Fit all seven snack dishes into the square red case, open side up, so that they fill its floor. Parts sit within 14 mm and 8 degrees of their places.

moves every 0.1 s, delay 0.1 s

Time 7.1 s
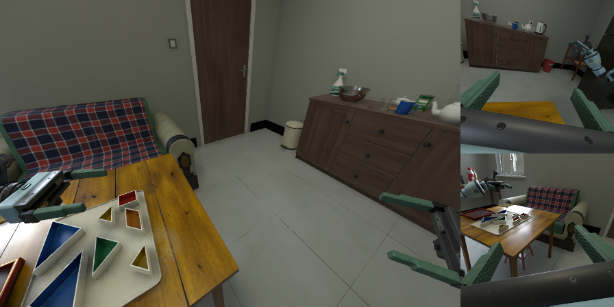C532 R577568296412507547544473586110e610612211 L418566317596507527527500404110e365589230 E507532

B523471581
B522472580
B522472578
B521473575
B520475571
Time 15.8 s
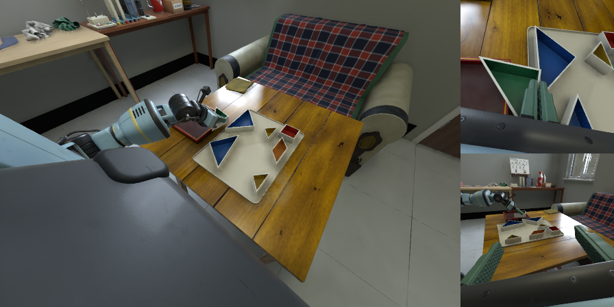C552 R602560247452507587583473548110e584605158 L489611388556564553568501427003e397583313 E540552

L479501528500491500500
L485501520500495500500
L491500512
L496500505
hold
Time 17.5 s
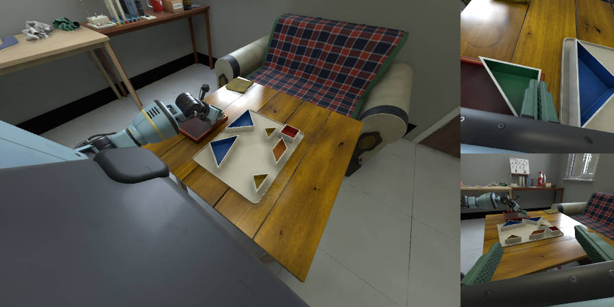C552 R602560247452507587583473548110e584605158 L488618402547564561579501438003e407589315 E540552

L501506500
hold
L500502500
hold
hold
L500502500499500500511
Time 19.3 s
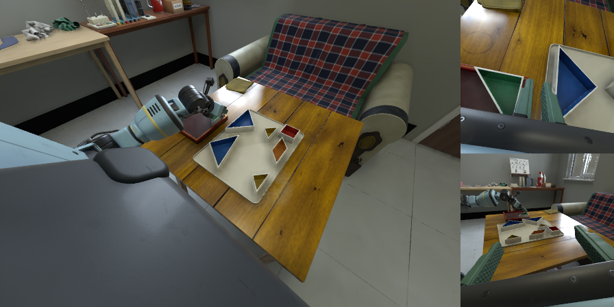C552 R602560247452507587583473548110e584605158 L496608393546565560578501438014e411590317 E540552

L539503459498500501500
L538504460498500501500
L538504460498501501500
L538504459498501501500
L538503459498500501500e532509498
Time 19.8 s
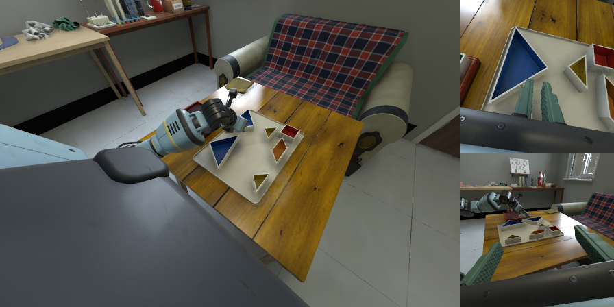C552 R602560247452507587583473548110e584605158 L517609371545568557578501438014e426599314 E540552

L539503460498500502500e527495509
L537503462498500501500e523483520
L531503467498500501500e520480521
L525503472e519483516
L518502480e515488510
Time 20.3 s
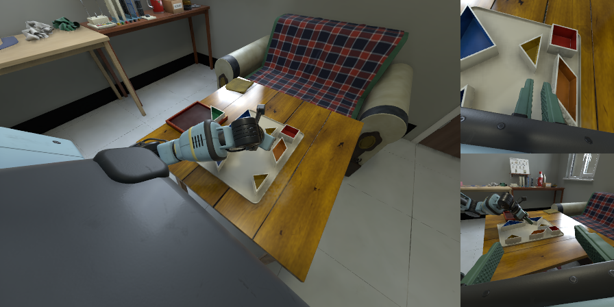C552 R602560248452507587583473548110e584604158 L536611351543571556578501438014e439592321 E540552

L511502488e510493506
L505501495499501500500e505496503
L502500498
hold
hold
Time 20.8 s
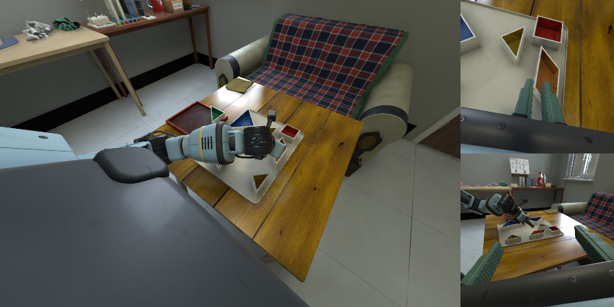C552 R602560247452507587583473548110e584605158 L540612347543572554578500437014e442590323 E540552

L504504505
L508509511
L511512514499499500500
L511514513
L508516510e505497502
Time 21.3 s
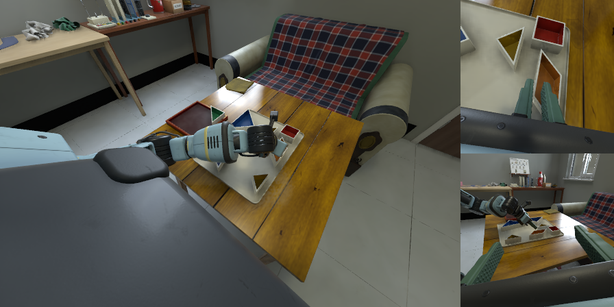C552 R602560248452507587583473548110e583605158 L544617352543572554579500438014e445591322 E540552

L505516507e502495504
L503513505e501496503
L502510503e501498502
L501506502
hold
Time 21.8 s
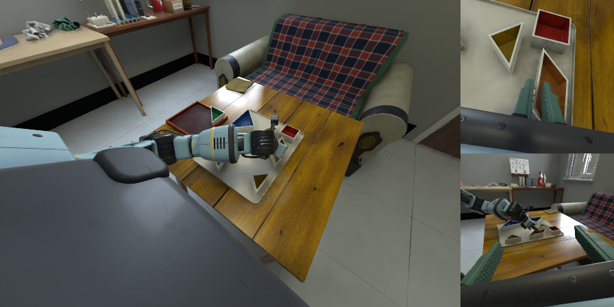C552 R602560247452507587583473548110e584605158 L546623354543572554579500438014e446589324 E540552

hold
hold
L500499500500500500486
hold
L500500500
hold
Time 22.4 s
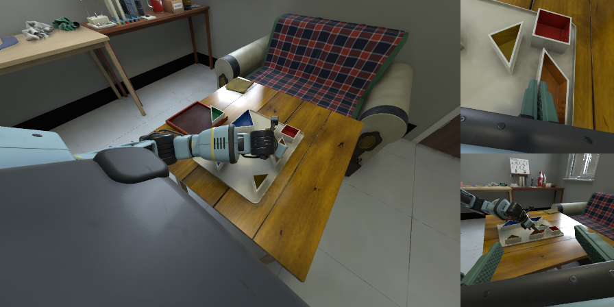C552 R602560247452507587583473548110e584605158 L546623354543572554579500438003e446589324 E540552

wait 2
L500492500
L499483501
L492471504
L481465508
L467471514
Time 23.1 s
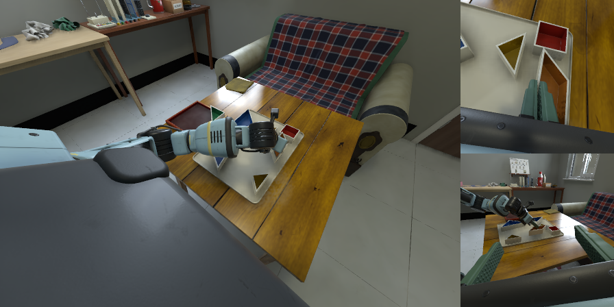C552 R602560247452507587583473548110e584605158 L542612356543572554579500438003e443585327 E540552

L456482519
L451492522e450482505
L450498522499500500500e448480502
L450501522
L450501522
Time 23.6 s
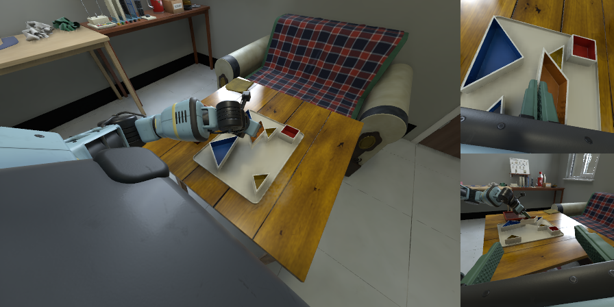C552 R602560247452507587583473548110e583605158 L516608367543573554578499438003e417576329 E540552

L450500522
L450501522
L450501522499500499500
L450501522
L450501522
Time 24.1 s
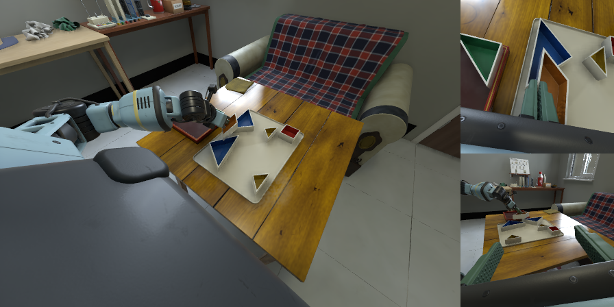C552 R602560247452507587583473548110e583605158 L489608379544573553579498438003e393561323 E540552

L452500521
L458500518
L466500515
L475501511
L484500507
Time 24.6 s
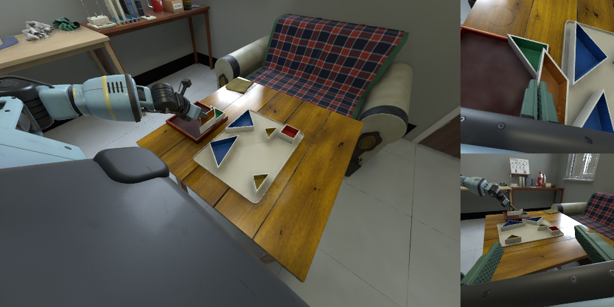C552 R602560247452507587583473548110e584605158 L469608388544572553579498438003e383546318 E540552

L493500503
L498500501
hold
hold
L497503503500501500500
L494506506
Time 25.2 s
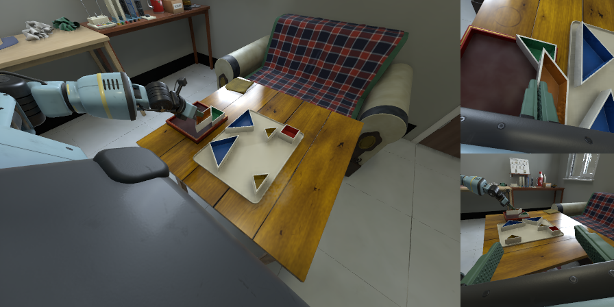C552 R602560248452507587583473548110e583605158 L466608389544573553578498438003e382545318 E540552

L494509506499501501500
L496511504
L498511502
L499511500
L500511500
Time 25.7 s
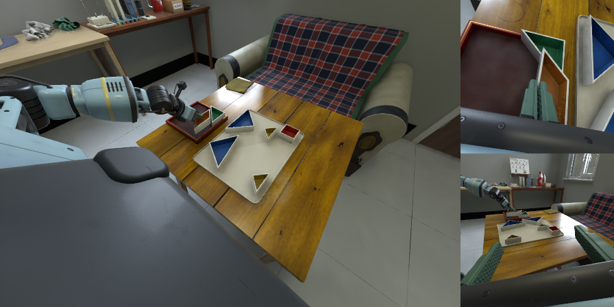C552 R602560247452507587583473548110e584605158 L464614391544573552578498437003e383548318 E540552

L500512500
L501511499
L501510498
L501509498
L501508498
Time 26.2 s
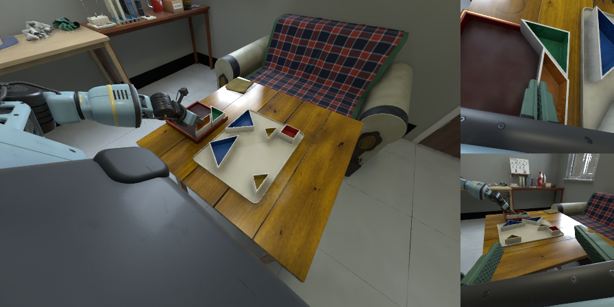C552 R602560248452507587583473548110e584605158 L465620391544573552578498437003e384551319 E540552

hold
L500502499
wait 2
L500502499499500501511
hold
L500502499499500500500
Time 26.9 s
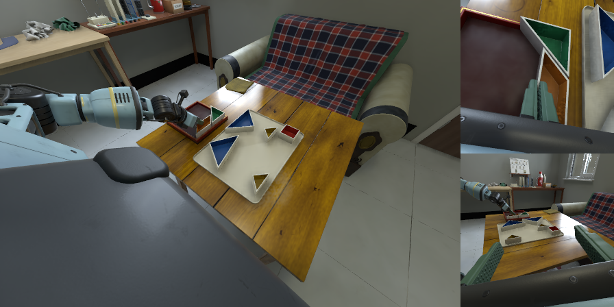C552 R602560248452507587583473548110e584605158 L465621391544573552578499437012e384552319 E540552

hold
hold
hold
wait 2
L500493501
L502484500
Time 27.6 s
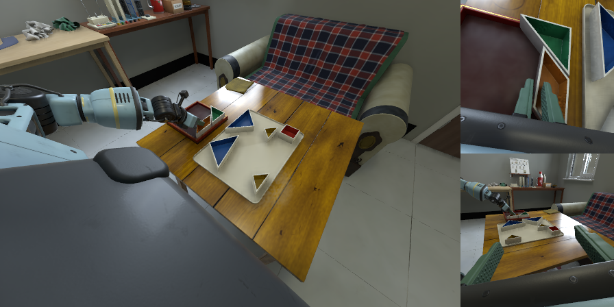C552 R602560248452507587583473548110e584605158 L465621390544573552578498437014e384551319 E540552

L509474499501503500500
L518469497501506500500
L533476496501511499500e509505507
L546488494502515498500
L553497493503517498500
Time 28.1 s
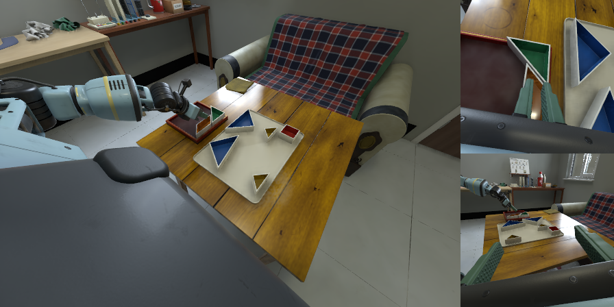C552 R602560248452507587583473548110e584605158 L476609389551572547570498428014e388552321 E540552

L553502492502518498500
L553503492502518497500
L552503492502517497500
L552503491502517497500
L552503491502518497500
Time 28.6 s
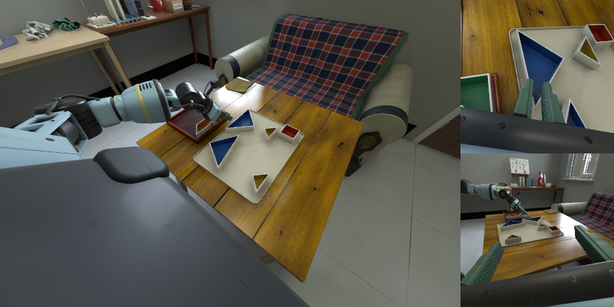C552 R602560248452507587583473548110e583605158 L504609385567567531543499410014e405567328 E540552

L550503491502517497500
L548502492502516497500
L541502493501513498500
L533502495501510498500
L523502496501506499500
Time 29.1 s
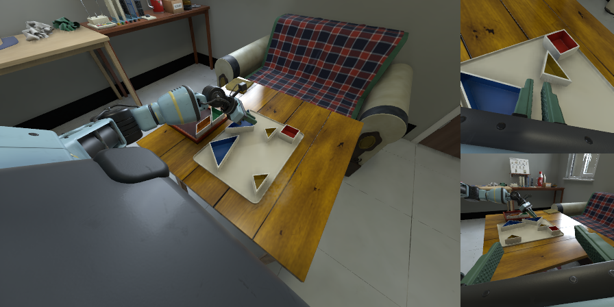C552 R602560248452507587583473548110e583605158 L529611381577563511515499401014e425575331 E540552

L514501498
L507500499
hold
hold
hold
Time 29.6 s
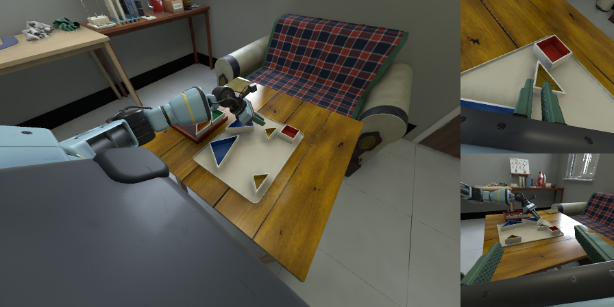C552 R602560248452507587583473548110e583605158 L535611380577563509512500401014e429576332 E540552

hold
hold
L499500501
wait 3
L507504501
L514509502499500500500
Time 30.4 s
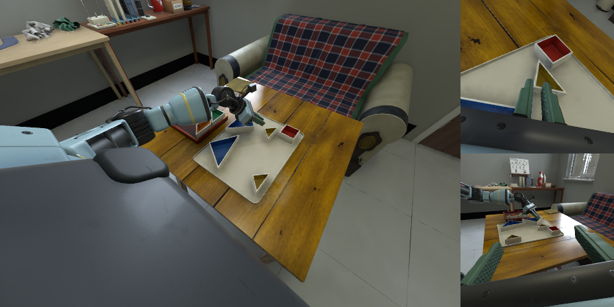C552 R602560248452507587583473548110e584605158 L536612380577563509512500401014e430576332 E540552

L518513501
L518514501
L516515502500500501500
L512515502
L507513501
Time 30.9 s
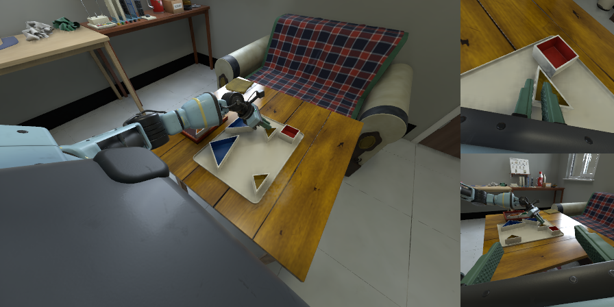C552 R602560248452507587583473548110e583605158 L544619381577563508511499401014e441579331 E540552

L504511500
L502506500
hold
hold
L500500500500500500486
hold
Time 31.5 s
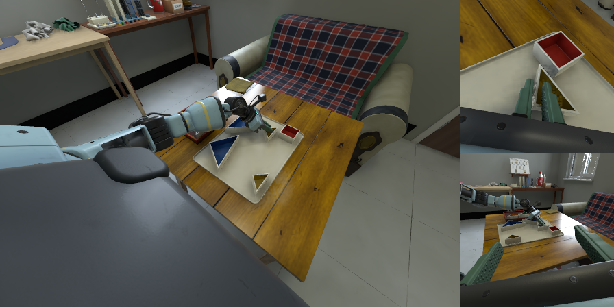C552 R602560248452507587583473548110e583605158 L545622381577563508511499401013e443580330 E540552

hold
hold
hold
hold
L500492500
L498484501
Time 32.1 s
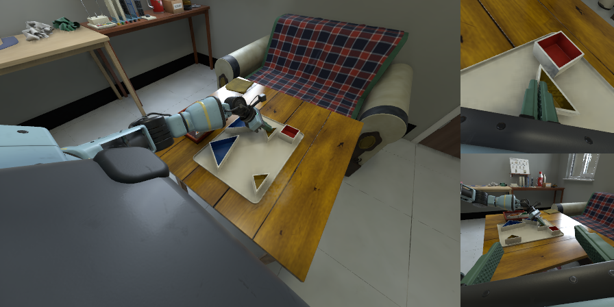C552 R602560248452507587583473548110e583605158 L545621381577563508511499401003e442579330 E540552

L491473503
L481467505
L467471509499500499500
L455483512
L450493513
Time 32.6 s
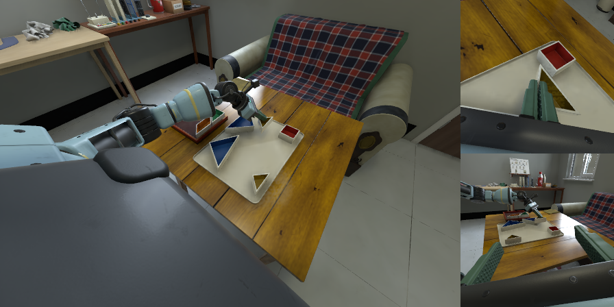C552 R602560248452507587583473548110e583605158 L532608385577563508512499401003e429574333 E540552

L449498513
L450500514
L449501514499500500500
L449502514
L449502514
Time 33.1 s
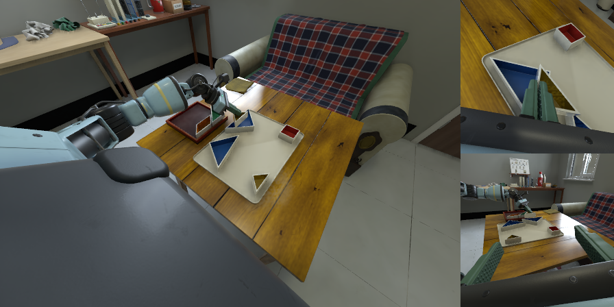C552 R602560248452507587583473548110e583605158 L504607392577563508512498401003e412570330 E540552

L449501514
L449501513
L450501513499499500500
L452502513
L458501511
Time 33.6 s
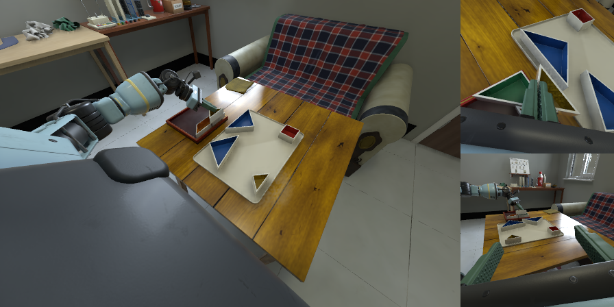C552 R602560248452507587583473548110e583605158 L477608399578563508512497401003e401566326 E540552

L466501509
L476501506
L485501504
L493500502
hold
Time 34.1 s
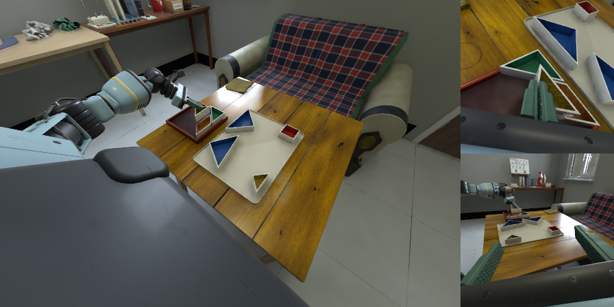C552 R602560248452507587583473548110e583605158 L465608402577563508512497401003e399565325 E540552

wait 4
L501500500
hold
hold
hold
L499503501500501500500
L498507502500502501500
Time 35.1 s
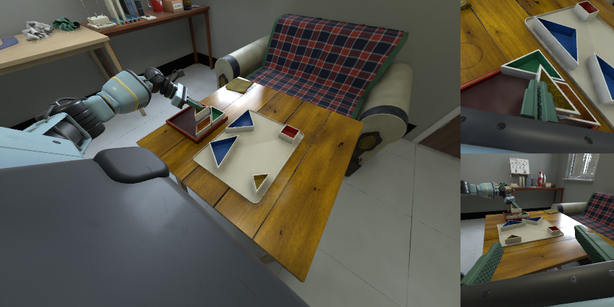C552 R602560248452507587583473548110e583605158 L465609403577563508512497401003e400565326 E540552

L499511501
L500512500
L501512498
L501512498
L500512499
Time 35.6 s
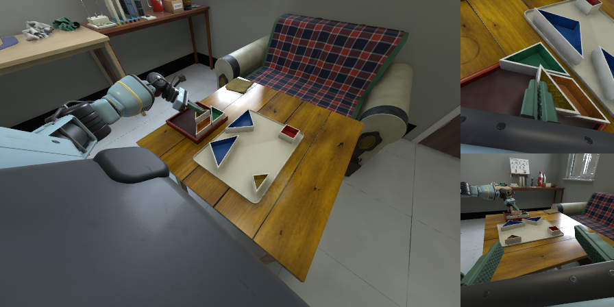C552 R602560248452507587583473548110e583605158 L465615403577563507511497401003e402568326 E540552

L500512500
L500510500
L500508499
L500504500
L500501500
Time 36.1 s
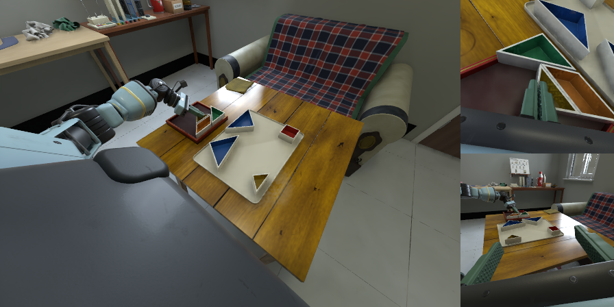C552 R602560248452507587583473548110e583605158 L465620402577563507511497401003e404570326 E540552

L500500500
hold
hold
L500500500
L500501500
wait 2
L500501500500500500511
hold
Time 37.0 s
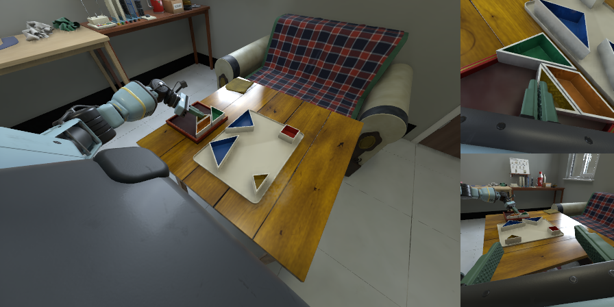C552 R602560248452507587583473548110e583605158 L465620403577563507511498401003e404570326 E540552

hold
hold
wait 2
L500492500
L502483500
L509472498500498500500e487485500
